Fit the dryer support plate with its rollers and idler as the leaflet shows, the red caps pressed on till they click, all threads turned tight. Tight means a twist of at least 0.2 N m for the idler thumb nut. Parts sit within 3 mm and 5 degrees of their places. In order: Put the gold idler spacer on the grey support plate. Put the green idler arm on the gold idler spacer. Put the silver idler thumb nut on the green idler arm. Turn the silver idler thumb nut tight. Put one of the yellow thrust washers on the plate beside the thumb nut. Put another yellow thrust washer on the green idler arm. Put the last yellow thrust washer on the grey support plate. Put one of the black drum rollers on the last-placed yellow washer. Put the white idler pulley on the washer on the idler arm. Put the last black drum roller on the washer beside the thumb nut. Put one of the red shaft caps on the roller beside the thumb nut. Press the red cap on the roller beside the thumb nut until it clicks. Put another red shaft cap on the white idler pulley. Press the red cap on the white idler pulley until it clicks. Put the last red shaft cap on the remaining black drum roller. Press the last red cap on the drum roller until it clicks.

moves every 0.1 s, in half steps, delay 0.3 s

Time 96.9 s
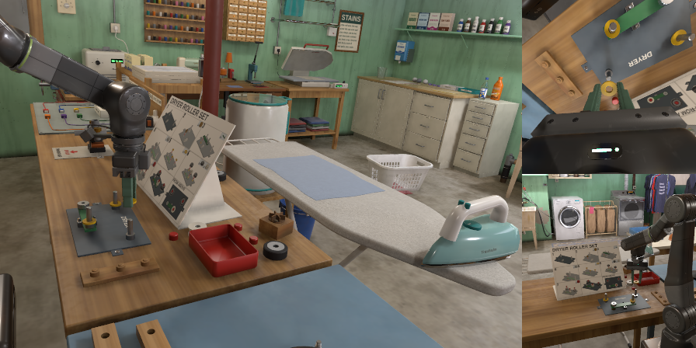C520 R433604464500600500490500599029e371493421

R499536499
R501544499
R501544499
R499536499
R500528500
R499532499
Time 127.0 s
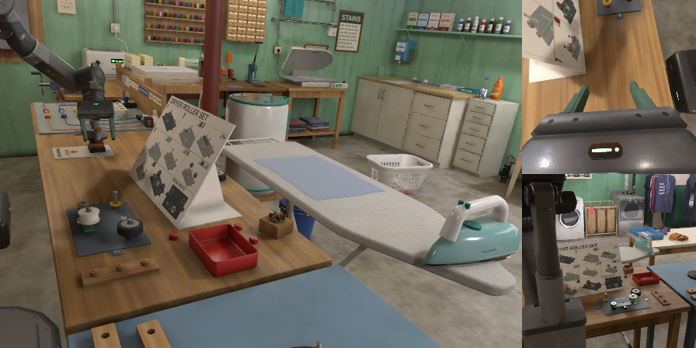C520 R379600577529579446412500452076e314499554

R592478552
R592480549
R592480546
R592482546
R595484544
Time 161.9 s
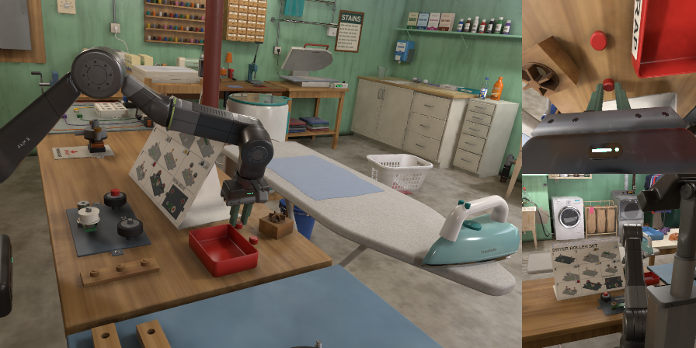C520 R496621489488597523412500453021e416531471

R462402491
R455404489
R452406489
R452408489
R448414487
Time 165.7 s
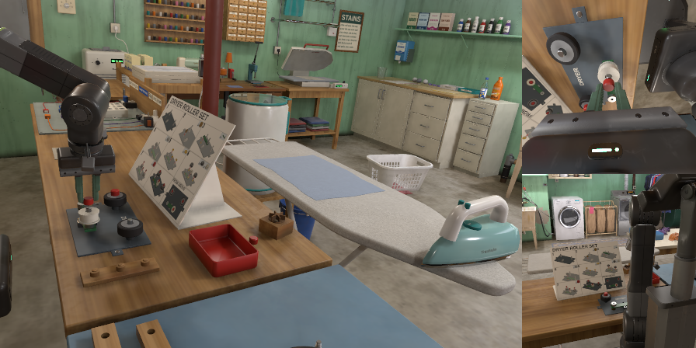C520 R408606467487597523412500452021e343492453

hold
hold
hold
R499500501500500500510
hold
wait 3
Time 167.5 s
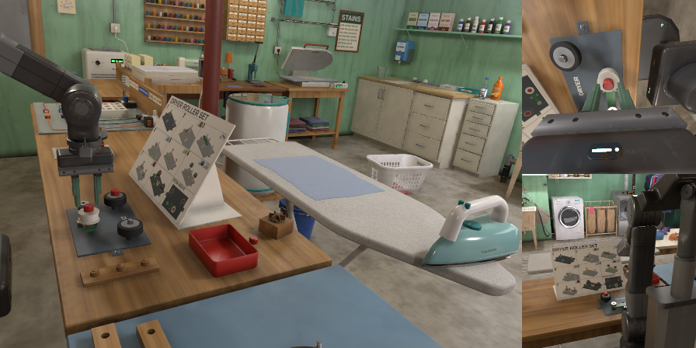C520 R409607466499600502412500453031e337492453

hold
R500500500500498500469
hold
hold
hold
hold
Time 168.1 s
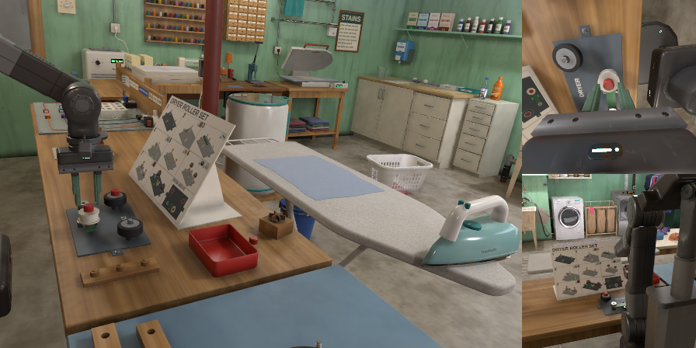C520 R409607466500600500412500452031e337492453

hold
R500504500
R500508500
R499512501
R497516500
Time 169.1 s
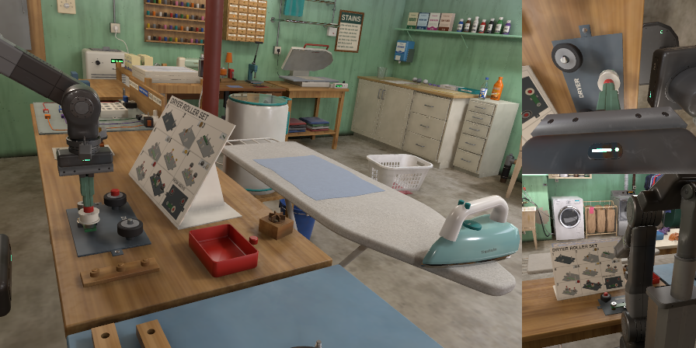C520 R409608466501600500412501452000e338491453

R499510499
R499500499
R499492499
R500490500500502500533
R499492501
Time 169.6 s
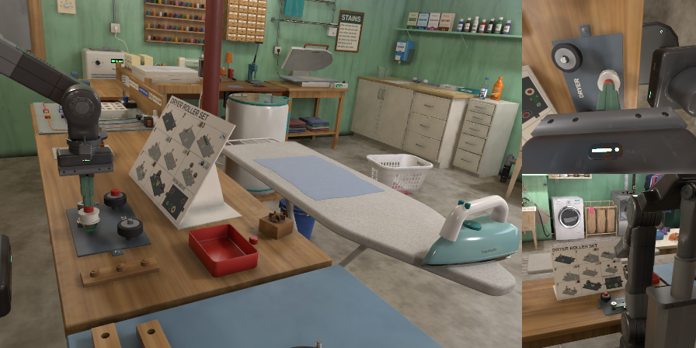C520 R409608466500600500412500452000e338492453

hold
R500500500
hold
hold
R500508500
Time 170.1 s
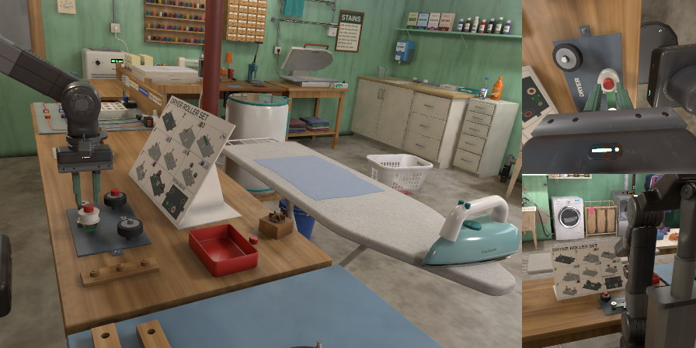C520 R409606466500600500412500453033e337492453

R500522500
R500524500500500500467
hold
hold
hold
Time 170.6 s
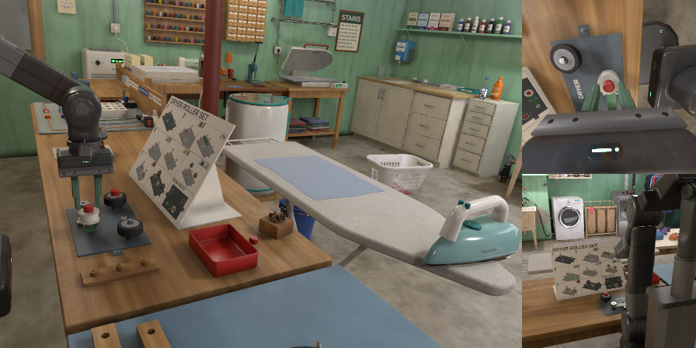C520 R409610466500600500412500453033e339492454

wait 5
R499498501
hold
hold
R499498501500500500512
hold
hold
hold
hold
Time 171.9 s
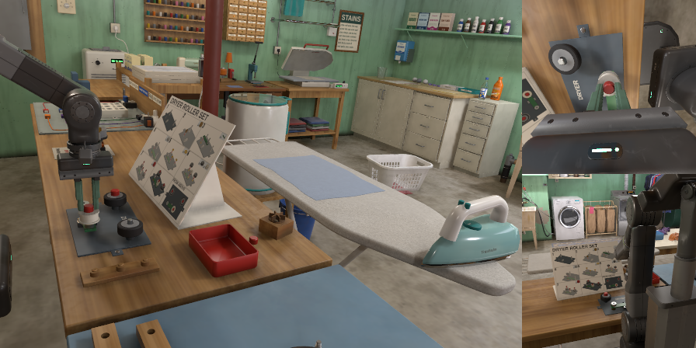C520 R409610466500600500412500453021e339492454

R500498500
hold
hold
hold
R499480499
R504460499
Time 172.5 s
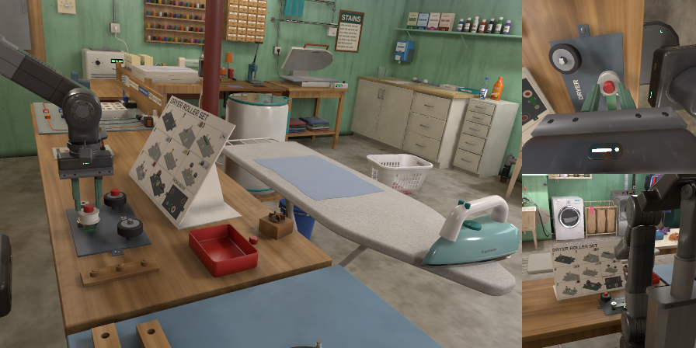C520 R409610466500600500412500453033e339492454

R531450502500510500500
R561454505500522500507
R582474508500530500500
R592494507500534500500
R597506507500534500500
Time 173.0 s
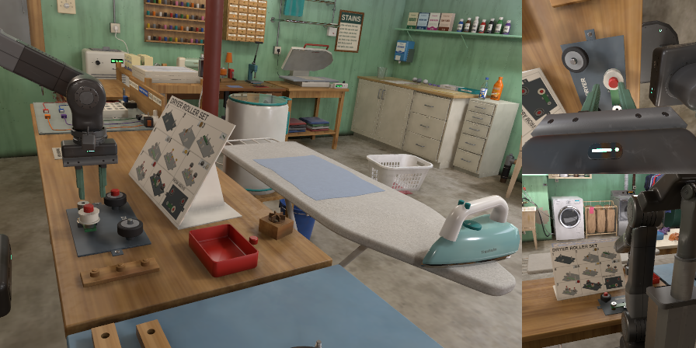C520 R416600466500600500408500460033e339492453

R597510507500534500500
R595510507499534499500
R595510507500534497500
R593508505501536499500
R593508505500536500500
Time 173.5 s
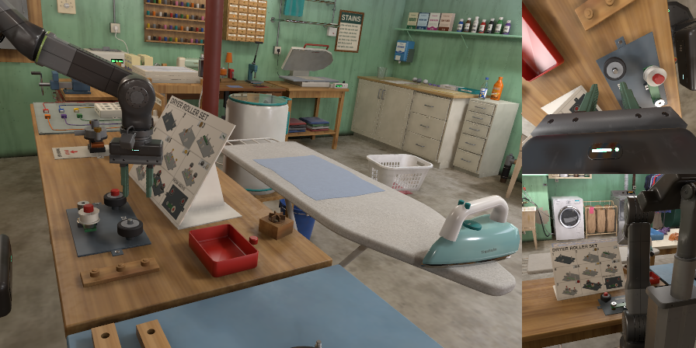C520 R442601468499600500400499492040e363496461

R595508507499534499500
R595510507499534499500
R593510505501534499500
R592510507501534499500
R592510507500534497500
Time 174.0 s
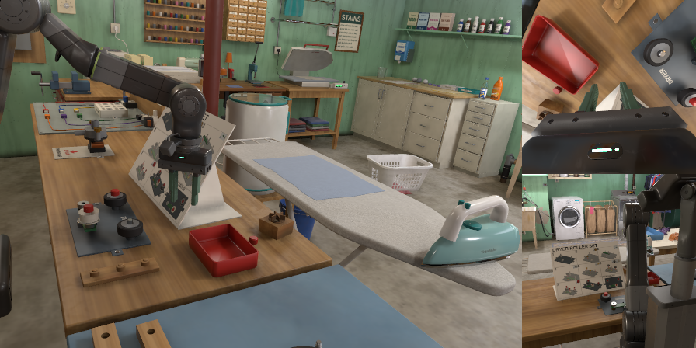C520 R469604470499600500403500526040e386505465

R593512505499534499500
R590516505500532500500
R583524506501530499500
R562532506500524497500
R541536504499516499500
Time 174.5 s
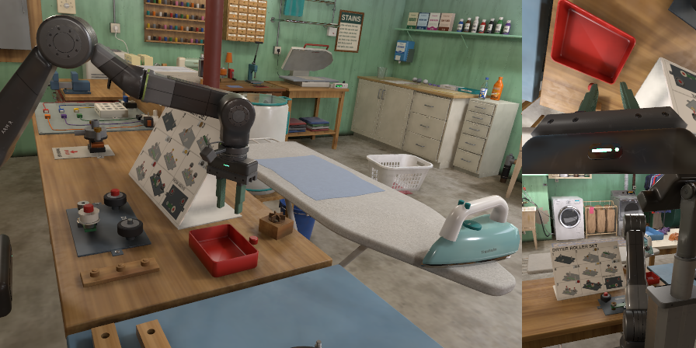C520 R496607472499600500417499555040e407521468

R521530503500508500500
R506524500
R497512500
R497502500500500497500
hold
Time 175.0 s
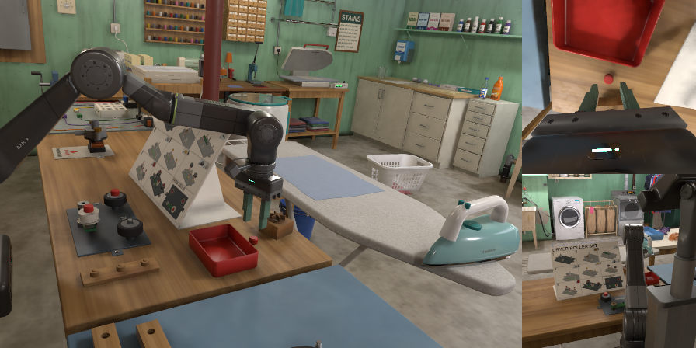C520 R506616472499600500425499566040e417532470

hold
hold
hold
R496496501
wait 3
R499510501
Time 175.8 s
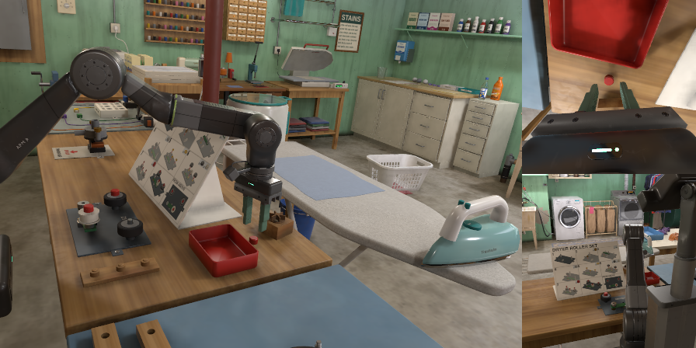C520 R506617473500600500425500566040e417532470

R500522500
R500532500
R499536501
R499532501
R499520501
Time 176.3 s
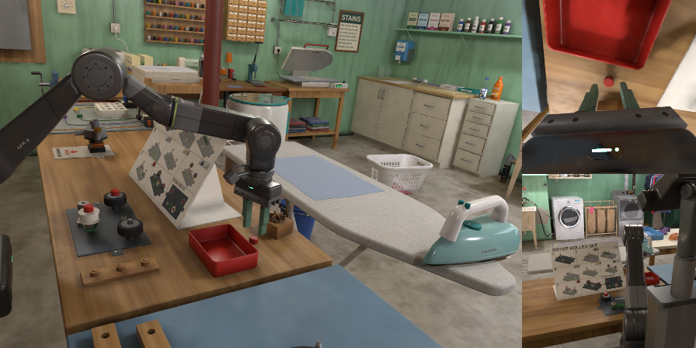C520 R507621473500600500425500566040e418533470

R497508500
hold
hold
R497498500500500500460
hold
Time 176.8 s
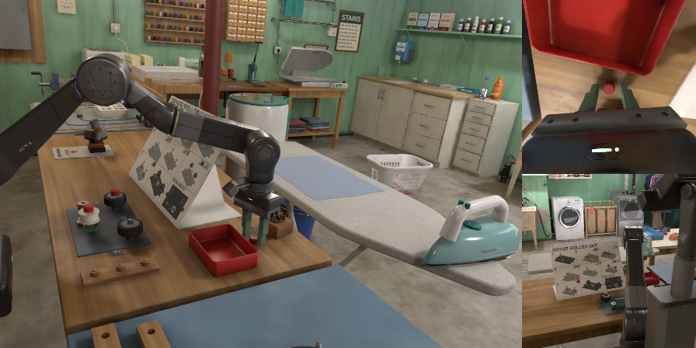C520 R506626473500600500425500566040e419535470

hold
hold
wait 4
R499478501
R497454500
R489430499
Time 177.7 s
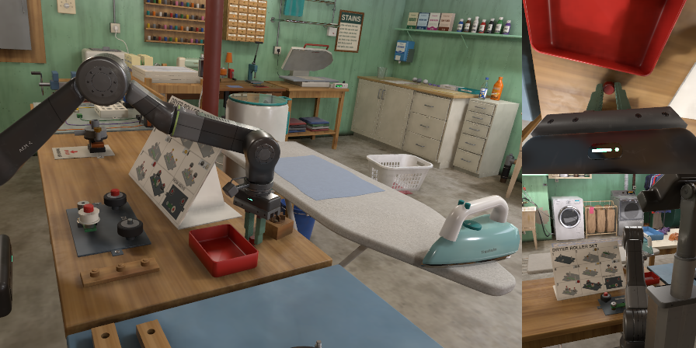C520 R506626473500600500425500566021e419535470

R476420497
R448430496
R418450492
R404464492
R401476489
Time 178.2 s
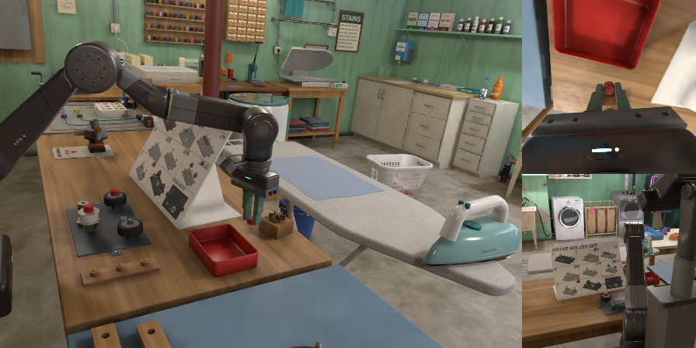C520 R501610472501600500425500566021e411525469

R400482490
R400482490
R400482490
R400482487
R400482487
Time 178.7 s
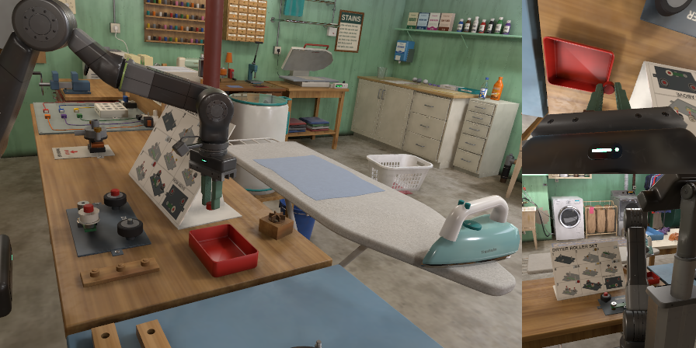C520 R474603469501600500425501566021e389507465

R400484490
R403488490
R410494489
R425506491
R442516495
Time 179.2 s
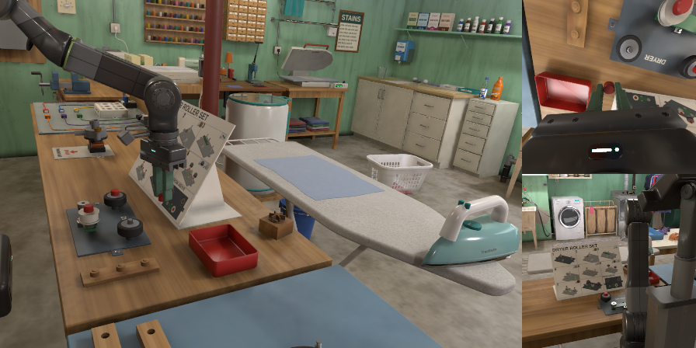C520 R447599466501600500425501566021e365496460

R465520497
R482520498
R494512500
hold
hold
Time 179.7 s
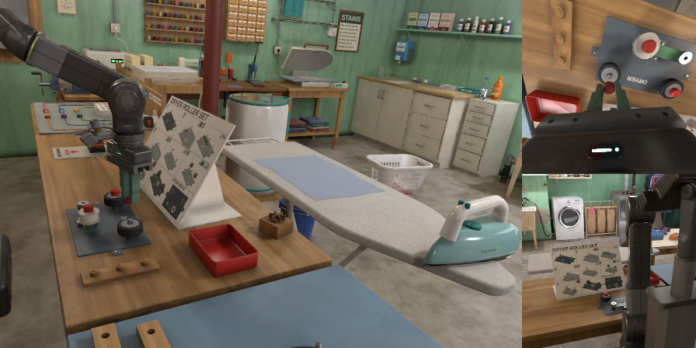C520 R433603464500600500425500566021e356494458

hold
hold
hold
R500500500
R500502500
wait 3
R499518499
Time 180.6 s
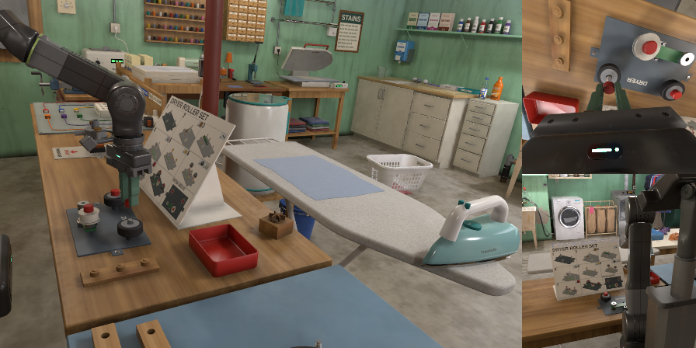C520 R433604464500600500425500566021e357494458

R497536500
R497538500
R497532500
R499526499
R500520500
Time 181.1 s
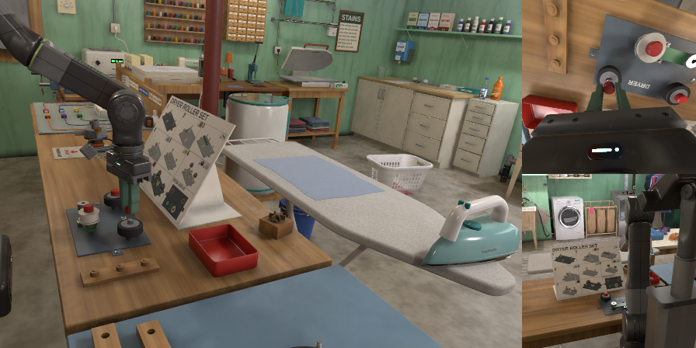C520 R433610464500600500425500566021e360495459

hold
hold
R497500500
hold
R499500499500500500510
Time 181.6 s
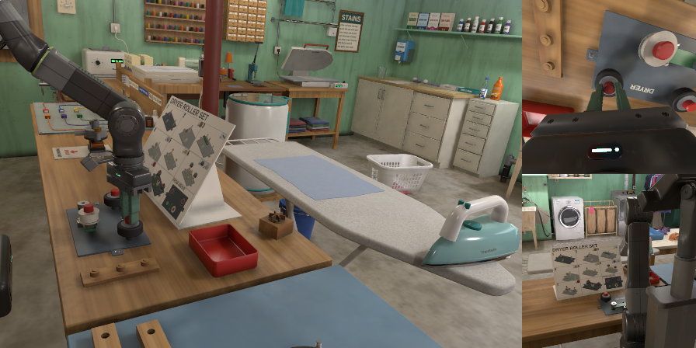C520 R433615464500600500425500566021e363496460

hold
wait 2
R499498501
R499498501
R499496501
R500486500
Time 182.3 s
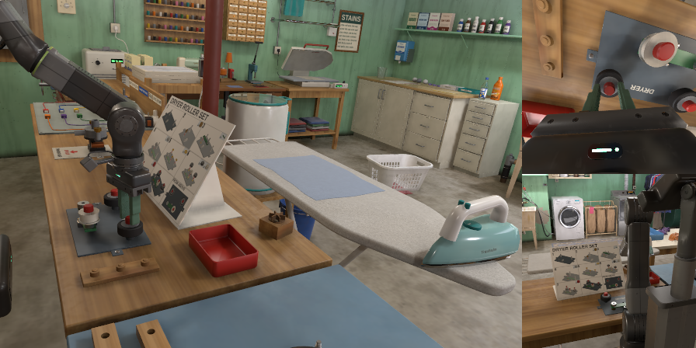C520 R433615464500600500425500566031e363496460

R500478500
R497484500
R497492500
R500498500
R500500500500500500469
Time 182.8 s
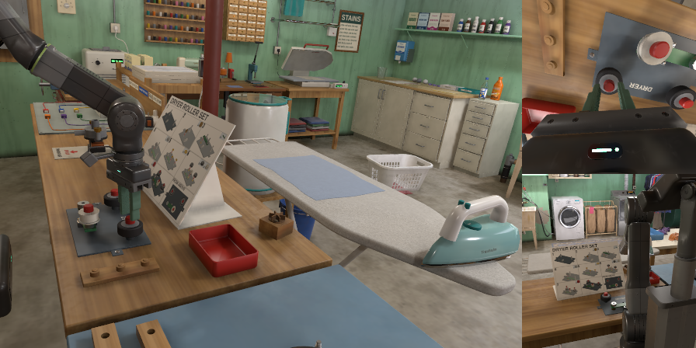C520 R433612464500600500425500566031e361495460

hold
hold
hold
hold
hold
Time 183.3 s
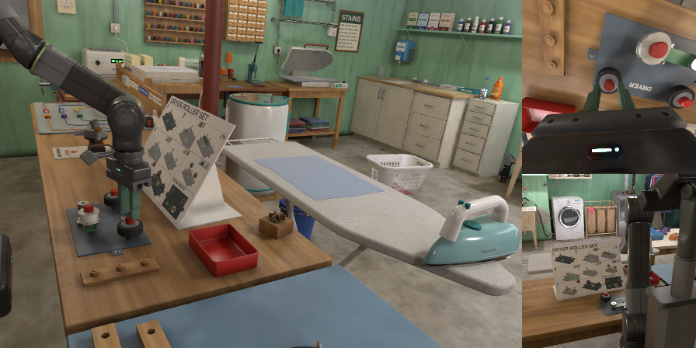C520 R433611464500600500425500566013e361495459

hold
R500504500
R500510500
R497514500
R497516500
R497522500
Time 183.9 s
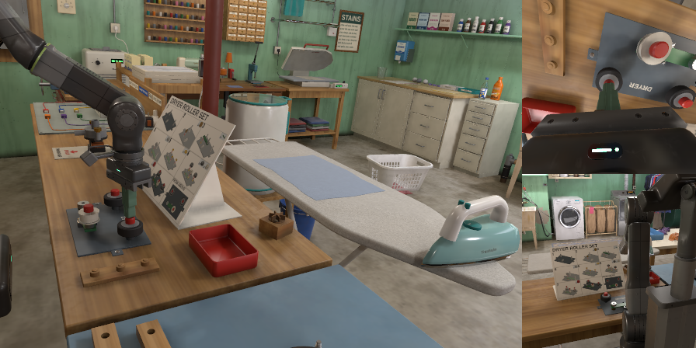C520 R433613464500600500425500566000e362495460

R497526500
hold
hold
R497514500
R497502500
R497494500
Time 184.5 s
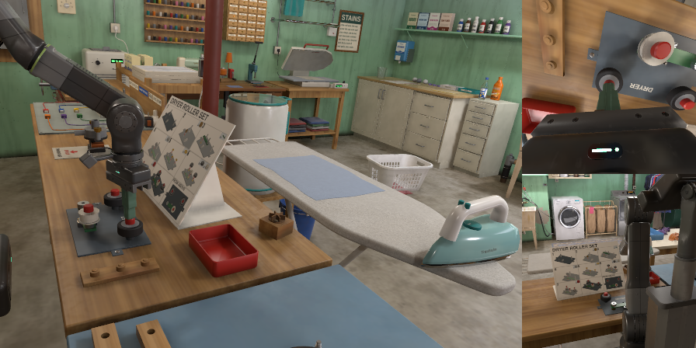C520 R433613464501600500425501566000e362495460

R497488500500500500533
R500488500500500500500
hold
hold
hold
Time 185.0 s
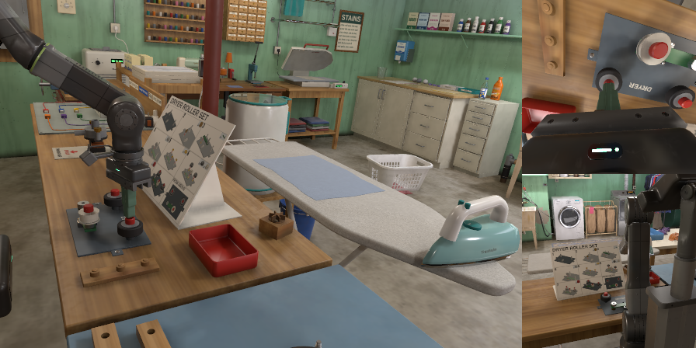C520 R433611464500600500425500566005e361495459

hold
R497502500
R497514500
R499524501
R500518500
hold
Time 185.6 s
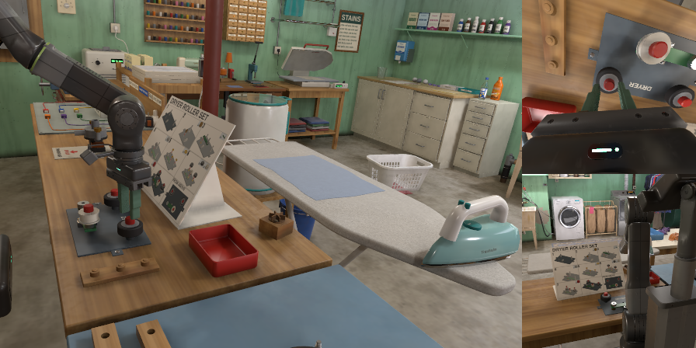C520 R433612464500600500425500566033e362495460

hold
R499500501500500500467
hold
hold
hold
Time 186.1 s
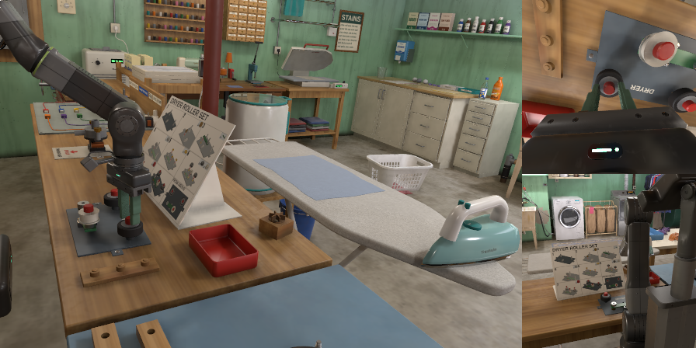C520 R433615464500600500425500566033e363496460

hold
hold
hold
hold
R499498499
R499496499
hold
hold
R499496499500500500512
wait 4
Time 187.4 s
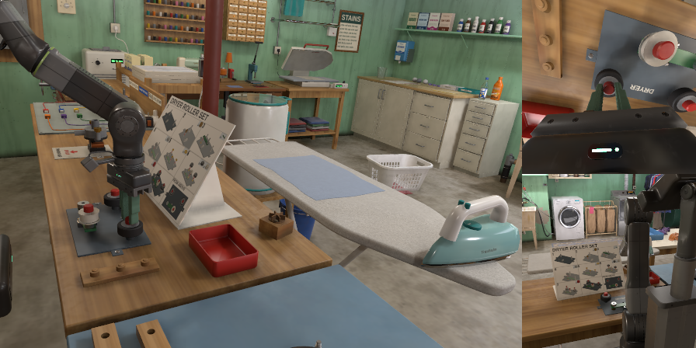C520 R433615464500600500425500566021e363496460

hold
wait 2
R499476501
R497450500500500500540
R493424498500500500540
R488410495500500500540
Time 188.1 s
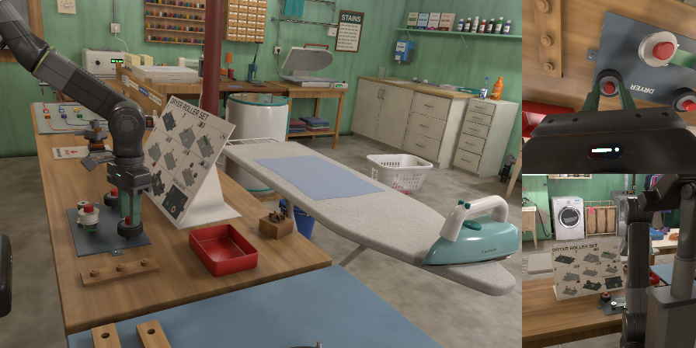C520 R433613464500600500425500566033e362495460

R485414492500500500540
R484430491500500500540
R485450492500500500537
R489468494
R495486497
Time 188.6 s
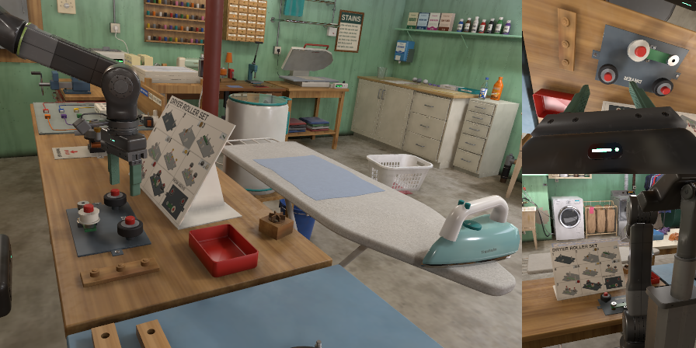C520 R430591462500600500425500566073e347492455

R497496500
hold
hold
hold
hold
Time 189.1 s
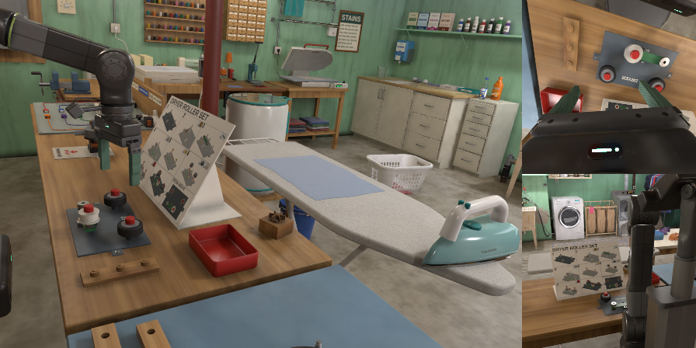C520 R429587462500600500425500566110e344492454

hold
hold
hold
hold
hold
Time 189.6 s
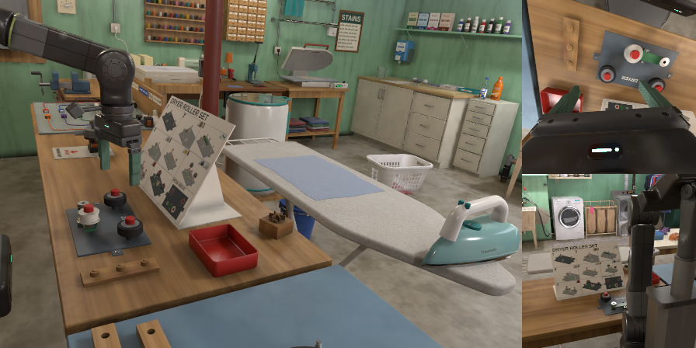C520 R429587462500600500425500566110e344492454

done
